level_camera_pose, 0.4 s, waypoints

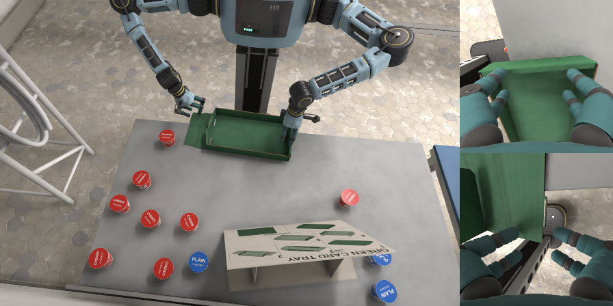R -147 957 746, 42 90 -7, -89 43 15, 40, tips 18 -28 112, 19 28 112, -19 28 113, -19 -28 113. L 236 877 589, 0 100 0, -26 0 -97, 84, tips 19 50 131, 19 -50 131, -19 -50 131, -19 50 131. Base. Camera 1799, 0 87 49, 100 -1 0
R463739436542590493411543515040t500500500i500500500m500500500r500500500 L559719397500600500474500403084t500500500i500500500m500500500r500500500 B500500500

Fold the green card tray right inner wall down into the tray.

Rt500500499i500500501m500500499 L559723397500600500484500401084t500499500
